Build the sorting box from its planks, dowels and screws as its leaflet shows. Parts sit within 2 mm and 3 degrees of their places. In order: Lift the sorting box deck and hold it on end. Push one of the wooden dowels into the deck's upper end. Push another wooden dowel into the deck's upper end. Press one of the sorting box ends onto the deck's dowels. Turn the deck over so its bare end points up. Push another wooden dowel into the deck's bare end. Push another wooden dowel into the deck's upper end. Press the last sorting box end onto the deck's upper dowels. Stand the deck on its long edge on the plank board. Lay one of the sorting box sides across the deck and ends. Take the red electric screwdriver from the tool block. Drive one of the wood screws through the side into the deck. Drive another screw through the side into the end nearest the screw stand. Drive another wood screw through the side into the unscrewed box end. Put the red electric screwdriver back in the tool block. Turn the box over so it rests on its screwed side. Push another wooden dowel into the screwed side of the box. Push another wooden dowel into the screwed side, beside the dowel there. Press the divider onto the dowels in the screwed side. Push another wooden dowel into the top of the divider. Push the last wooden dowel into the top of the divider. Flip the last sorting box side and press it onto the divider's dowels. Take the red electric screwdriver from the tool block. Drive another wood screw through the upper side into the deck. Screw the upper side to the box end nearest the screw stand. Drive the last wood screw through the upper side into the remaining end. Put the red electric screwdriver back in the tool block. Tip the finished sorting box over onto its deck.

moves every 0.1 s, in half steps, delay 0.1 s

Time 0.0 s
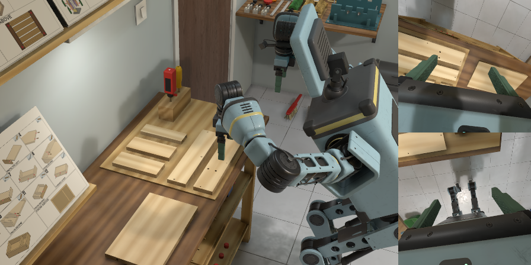C535 R579751682501600500530500595110e605721751 L524764599500600501470501404110e557735535

hold
R500496500e494504500 L500496500
R501486499e479512497 L500486500e487512505
R501474499e471512493 L501472501e480514506
R500464500e471504490 L500464500e482504508
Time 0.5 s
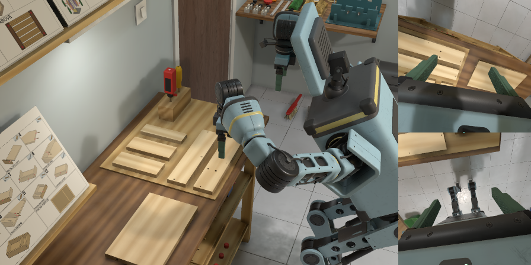C535 R579748682501600500530500595110e603722750 L524761599500600501470501405110e556736535

R500452500501500501500e477492487 L500452500e485490510
R500448500e487478488 L500448500501500501500e490478510
R501452499e497468492 L501452501e497468506
R501456501e506462497 L501456499e503460503
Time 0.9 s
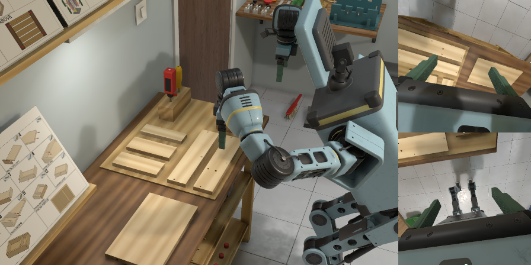C535 R579739682500600500530500595110e598721748 L524752599499600501470501404110e553734537

R500462500e507462498 L500462500e504460501
R500462500e507462498 L500462500e503460503
R500462500e507460498 L500462500e503460503
R500460500e508460500 L500460500e504460501
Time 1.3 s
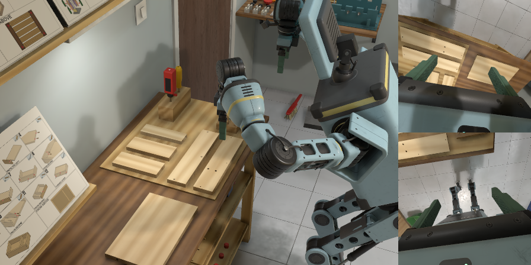C535 R579729682500600500530500595110e599712747 L524742599499600501471501404110e554725538

R500458500e507460498 L500458500e503458503
R500458500e507458498 L500456500e504456504
R500460500e508458500 L500458500e506456503
R500460500e508460500 L501462501e504460501
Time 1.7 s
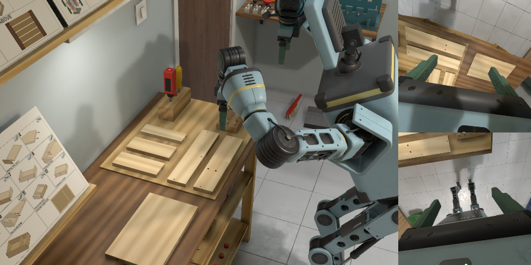C535 R579720682500600500530500595110e601703746 L524733599499600501470501404110e555716538

R500458500e507460498 L500460500e506460503
R500460500e510460498 L500460500e506458503
R499470501e508468500 L500470500e504466501
R497482500e507474504 L497486500499500499500e506472500
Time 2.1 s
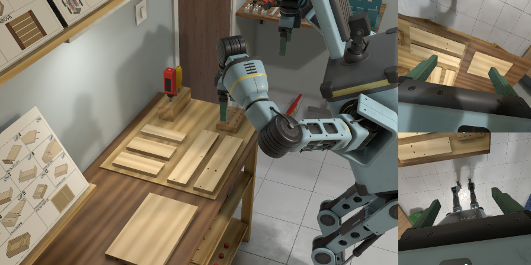C535 R579711682500600500530500595110e603694746 L525724599499600501471501404110e556707539

R496496502499500499500 L496498502
hold
R499504501
hold
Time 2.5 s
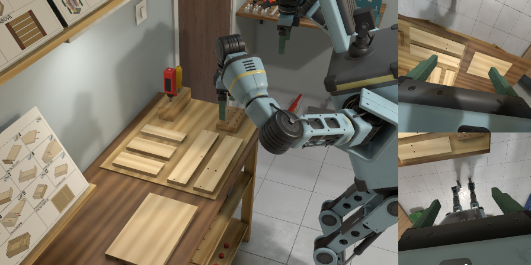C535 R579711683501600500530500595110e603692747 L524724599500600501470501404110e556704539

hold
hold
B500502500
B499506499
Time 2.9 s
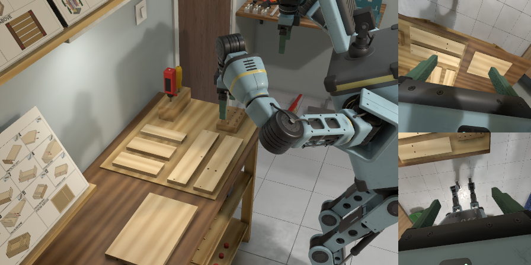C535 R579711682501600500530500595110e603691746 L524724599500600501471501404110e557704539

B499510498
B498514497
B498518497
B497522496
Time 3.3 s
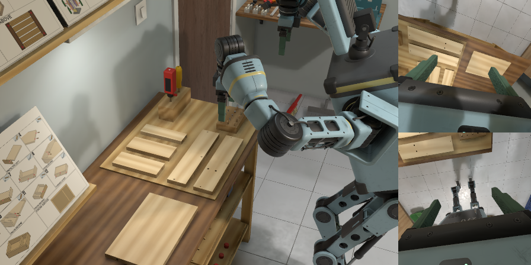C535 R578711678501600500531500595110e603691743 L523724595500600501470501405110e555704535

L500500497 B497525496
B496528495
B496531495
B496533494
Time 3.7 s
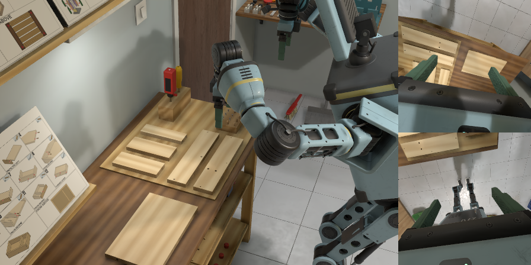C535 R577711668501600500532500595110e603691733 L520724586500600501469501405110e552704526

B496535494
B496536494
B496537494
B495538493
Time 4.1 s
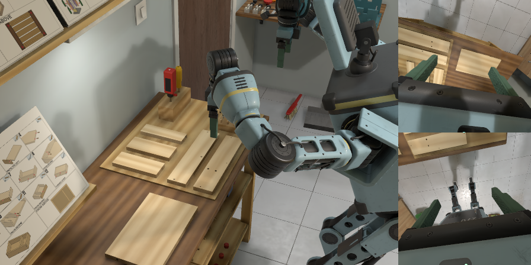C535 R574710654501600500534500594110e601691719 L517724573500600501467501406110e547704513

B495539493
B495538493
B496537494
B496536494
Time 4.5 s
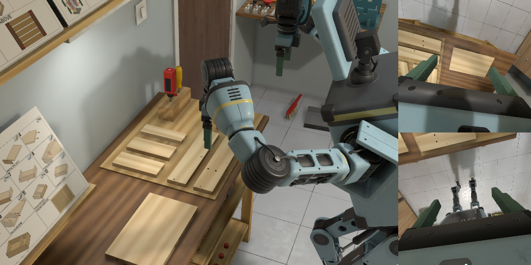C535 R572710641501600500535500594110e600691704 L513724561500600501465501406110e542704499

B496534494
B496532494
B496530495
B496528495
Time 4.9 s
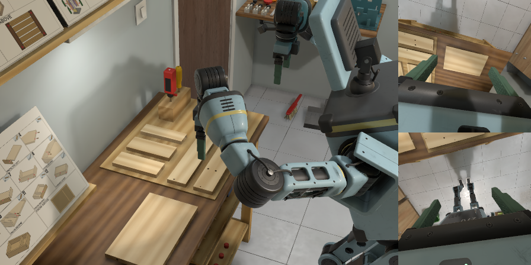C535 R569710626501600500537500593110e598691690 L508724547500600501463501407110e536704486

B497524496
B498521496
B498517497
B498513497
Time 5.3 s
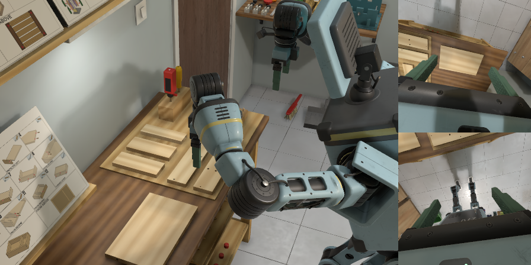C535 R567710618501600500538500592110e597691680 L505724540500600501462501407110e532704477

B499509498
B499505499
hold
hold
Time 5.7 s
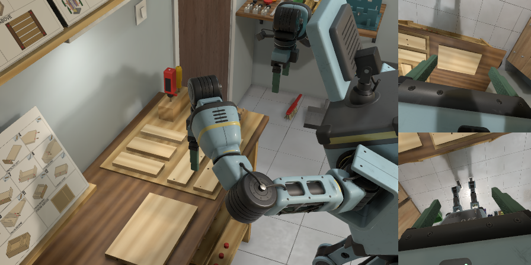C535 R566710614501600500539500592110e597691676 L504724536500600501462501408110e531704474

hold
hold
hold
hold
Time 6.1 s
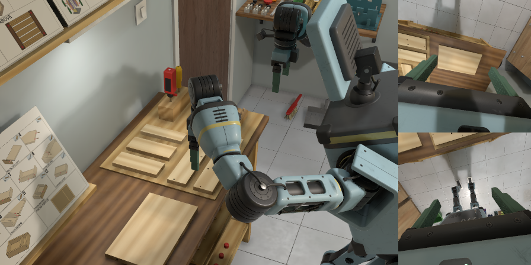C535 R567710615501600500539500592110e597691676 L504723537500600501462501408110e531704474

L501500501
L503502506501498499500
L505506513506496497500
L508508518508494494500
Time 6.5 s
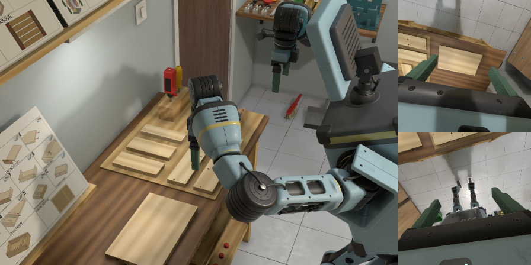C535 R567710615501600500539500592110e597691676 L505724538500600502463502407110e531704474

L511510524511492491500
L512512531514490488500
L517512538515488484500
L523512543518486481500
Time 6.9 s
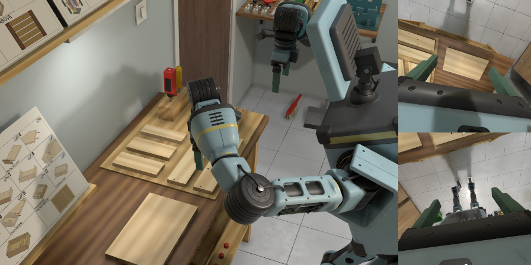C535 R567710615501600500539500592110e597691676 L507726543507599511469512406110e530706474

L527512547520482478500e489526506
L530510550522480474500e490530507
L532508554521476468500e490532507
L536500558521474462500e490530510
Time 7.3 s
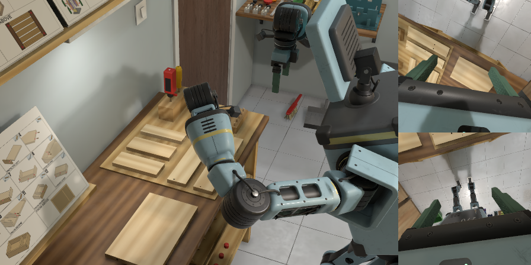C535 R567710615501600500539500592110e597692676 L513728554522594527486531406110e528711476

L539500558521472457500e492538506
L539490558521470451500e492536509
L539484558518468446500e493542507
L536474558518466440500e495544506
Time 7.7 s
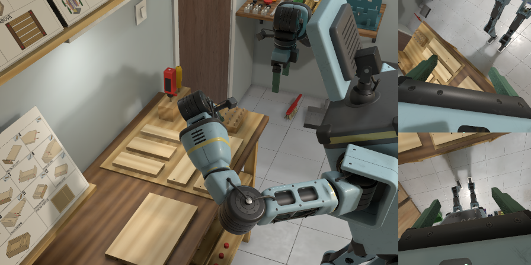C535 R567710615501600500539500592110e597691676 L521727567543577547520543412110e526718478

L533468555514466432500e495548509
L526458549513468425500e497550506
L517450543508468418500e499552507
L504444537505470412500e502556504
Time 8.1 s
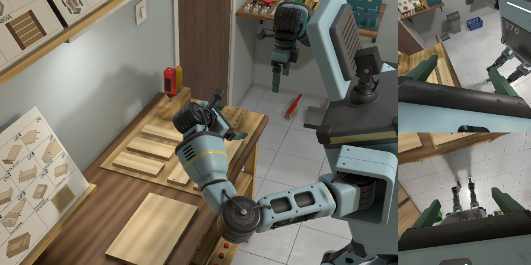C535 R567710615501600500539500592110e597691676 L528719578561543567561530426110e525728479

L491440530505474406500e504556504
L475440524502476401500e507558504
L458440519499480395500e509558505
L441444514499484392500e510558507
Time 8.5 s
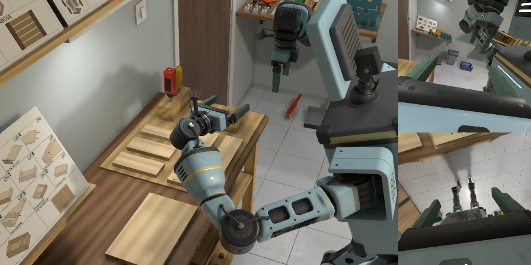C535 R567710615500600500539500592110e597691676 L526708584562502578578486439110e526740480

L425450510500488391500e512556508
L411458508501492390500e512554511
L397470505503494388500e513552515
L387482504504496389500e512550519
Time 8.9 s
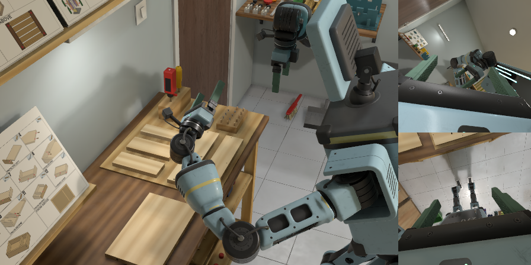C535 R567710615501600500539500592110e597691676 L508696586534456583541427445110e528751482

L383492503507498392500e511546524
L380508503512498393500e511544529
L381516502516498398500e511538532
L387528499518498402500e508536535
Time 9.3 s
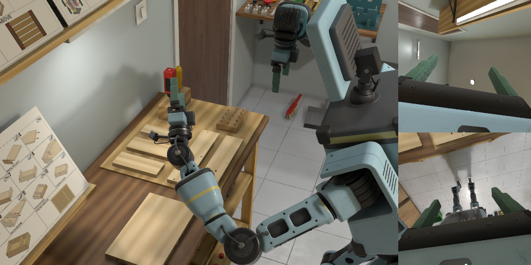C535 R567710615501600500539500592110e597691676 L485695586495441580484421441110e530761487

L391542497520498404500
L398552495525496408500
L409558495528496411500
L418570492531494414500e510526539
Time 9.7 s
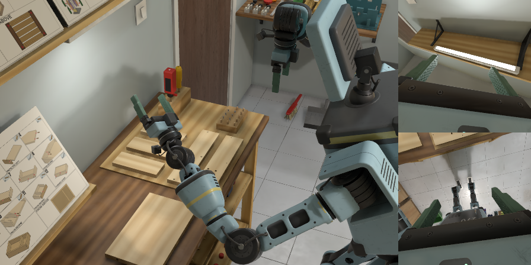C535 R567710615501600500539500592110e597691676 L459705585449449570437467430110e532768494

L427578490531492417500
L437586485534490419500e513524536
L450592486534490422500e513524536
L460596487534488425500e514522535
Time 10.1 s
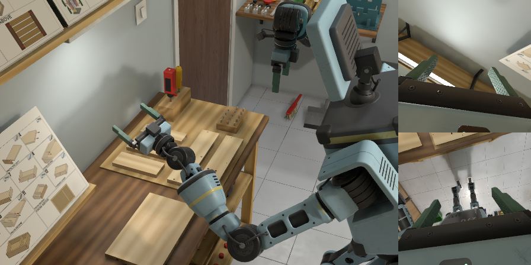C535 R567710615501600500539500592110e597691676 L444722583422474556438526426110e534773502

L471598490534486428500e513518533
L483596489533484432500e512516531
L491598489532482437500e514518529
L500594492530482441500e514516529
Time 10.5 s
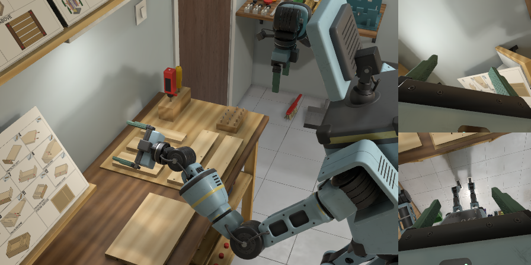C535 R567710615501600500539500592110e597691676 L439741581412502547466566432110e537777509

L507588493528482444500e514514526
L512584492525480447500e512512525
L518578495521480451500e512512522
L523572496520482455500e511510521
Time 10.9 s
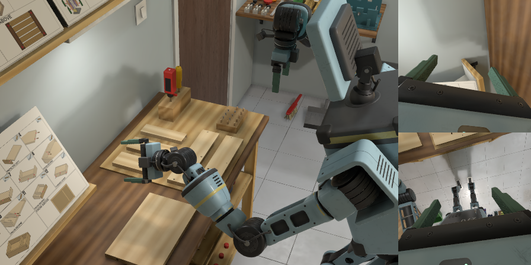C535 R567710615501600500539500592110e597691676 L440763578414534537512585450110e540781515

L523564496517482461500e511508518
L523558496514484464500e509506517
L524550498511484467500e509506514
L524542498509486473500e508506512
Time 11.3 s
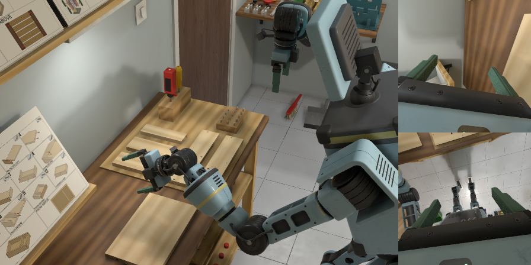C535 R567710615501600500539500592110e597691676 L445776578422554532543583464110e543783519

L520534499509488478500e507506510
L515528498506490481500
L513520498504494487500
L508514500503496491500
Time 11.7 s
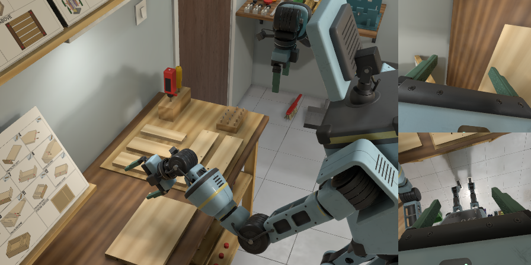C535 R567710615501600500539500592110e597691676 L450783577429564529558577473110e544784521

L506508500
L503502500500498497500
hold
hold
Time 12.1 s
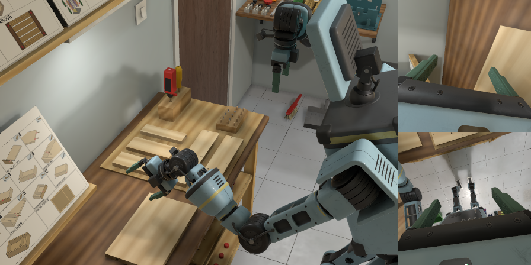C535 R567710615501600500539500592110e597691676 L451785578431566529561575475110e545784522

R500502503 L496502499500500500460
R506508514e518498516 L484514494500500500460
R514518529e537492531 L467528489500500500460
R523530549e561490549 L448542482
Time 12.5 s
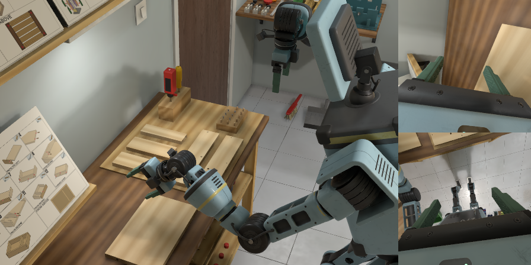C535 R567712617501600500539500592110e598691677 L448787577431566528561575475079e544784522

R529538563500500500460e580490558 L434550477501502501500
R531544570500500500460e587494556 L431564474
R532540568500500500460e576510551 L433558476
R532542568500500500460e563534550 L450556481
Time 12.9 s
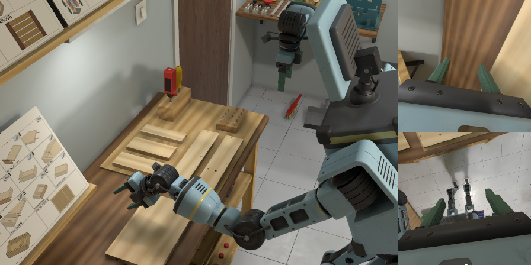C535 R573720630500600500539500592079e614689689 L434798572431566529561575475060e540780521

R531544570500500500460e560544547 L468554487
R531542570500500500467e564544543 L493542493
R534542569e564546537 L510528493
R532542568e566542531 L528516488
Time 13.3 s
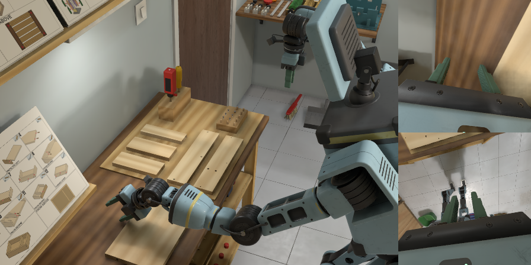C535 R580729645500600499539501592024e628698699 L429808569431566530561575475060e538776522

R531542570 L542508481
R531542570 L556504475
R532542568 L563504474
R532542568 L565504471
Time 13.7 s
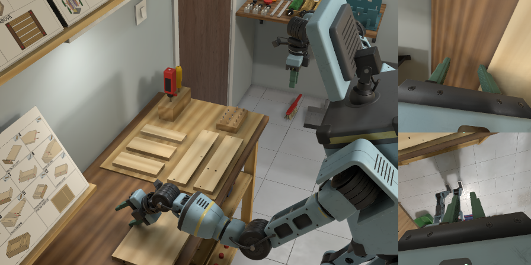C535 R587739660500600499539501592024e643707705 L439809565430566530561576475060e544785516

R532542568 L565504471e548540454
R532542568 L567504472e546536456
R532544568 L567504472e548534460
R532544568 L559504475e544528467
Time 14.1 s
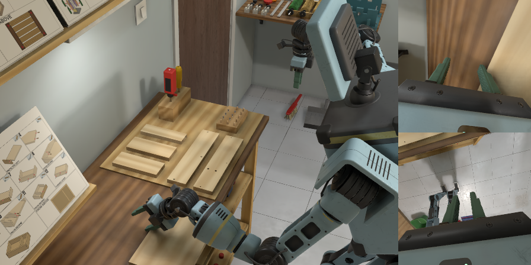C535 R594748675500600499539501592024e659716707 L453809559430565530560576475060e555794507

R531542570 L546504480e536520473
R531542570 L532500486e522512482
R532542568 L519494491e511506488
R532542568 L513474495e500500494
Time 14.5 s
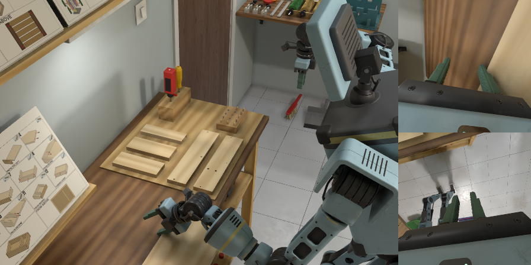C535 R601758690500600499539501592024e673722706 L462809555431566530561575475060e562799501

R531542570 L513458495500500503500e498498493
R531542570 L533460485503500508500
R531540567 L558476472506500514500
R527534553 L582486464508498521500
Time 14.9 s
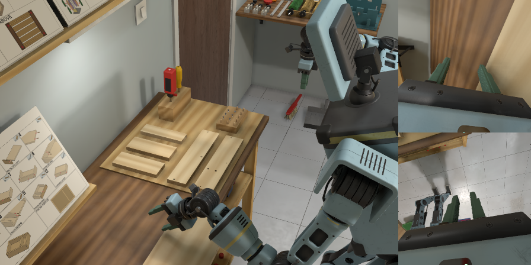C535 R607767705500600499539501592024e683726702 L468802553428562531557578476060e564799499

R518522536 L595492460511498524500
R509512519 L599496458512500525500e629520437
L597496457511500526500e636506438
L597496457509500525500e644494448
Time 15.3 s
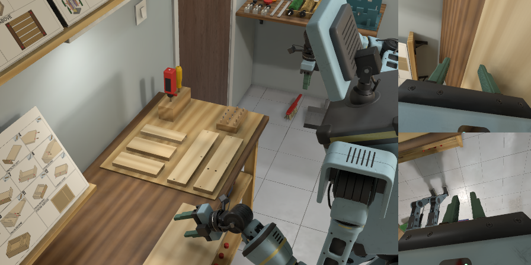C535 R611771712500600499539501592024e687727701 L488800544418546535543589482060e588806487

L599496458509500525500e650482456
L602496458511500526500e654468466
L598496460509500525500e651456476
L581496466508500521500e623454485
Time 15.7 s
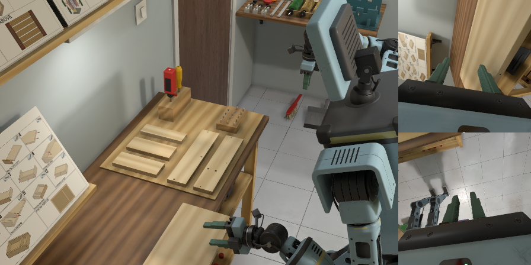C535 R611771712500600500539500592024e687726701 L510799535411528537525596489060e620802477

L557498474508500515500e586462495
L529500486e547478500
L510500495e516492501
Le501500501
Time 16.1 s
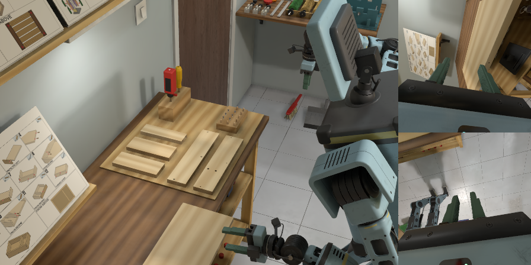C535 R611771712500600500539500592024e687726701 L520798531409518538517598493060e639794475

hold
hold
hold
L497518503502500504500
L496538504505500510500
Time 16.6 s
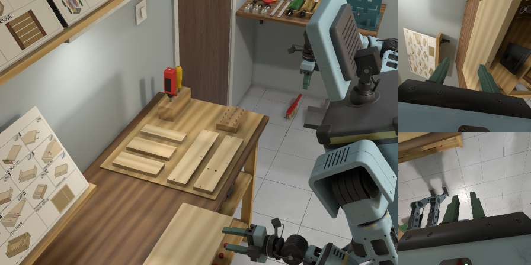C535 R611771712500600500539500592024e687727701 L520798531409518538517598493060e639794475

L493556505506498517500
L490568505508500521500
L481562509506500517500
L467548515506500511500
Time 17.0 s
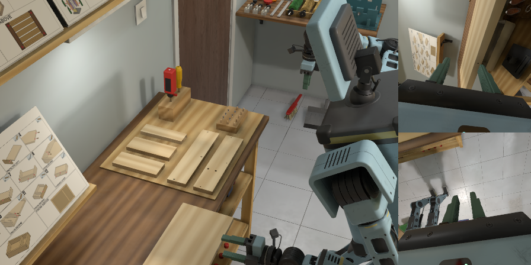C535 R611771712500600500539500592024e687727701 L519807532408508538507600497060e641796482

L451526523503500506500
L440510526
L441502525500500500500
L451500520
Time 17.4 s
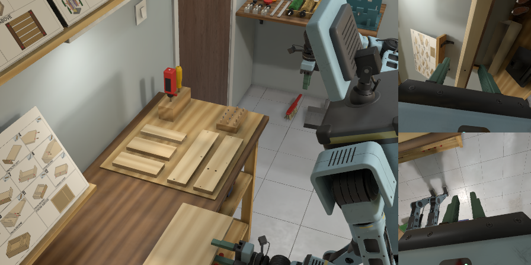C535 R611771712500600500539500592024e687727701 L509816536408500538500600500060e631802488

L468500514
L481500509
hold
L497500500500500500460
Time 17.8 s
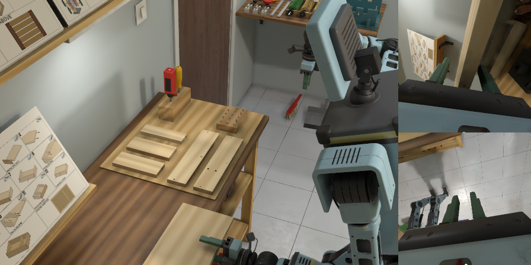C535 R611771712500600500539500592024e687727701 L501816539408500538500600500060e624805491

L500500500500500500460
L500500500500500500460
L500500500500500500460
L500500500500500500472
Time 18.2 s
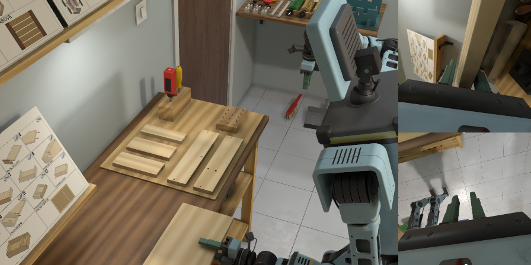C535 R611771712500600500539500592024e687727701 L501816539408499539499600500028e623805491

hold
hold
hold
L500498500
L500488500
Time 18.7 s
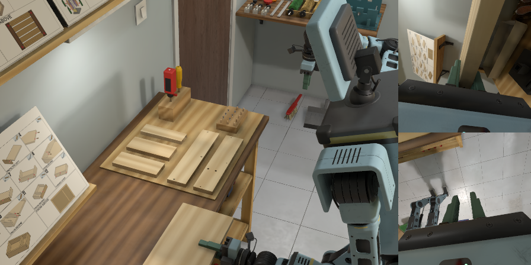C535 R611771712500600500539500592024e687727701 L501816539408499539499600500018e623805491

L500476500
L501456501497504506500
L502440504498508514500
L502430507495514523500
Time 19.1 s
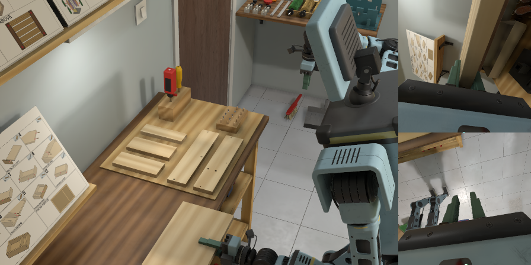C535 R611771712500600500539500592024e687727701 L501814539408501539501600499018e623805488

L503428508493520529500
L505428510490522532500
L505432510490522532500
L506432511490522532500e460482452
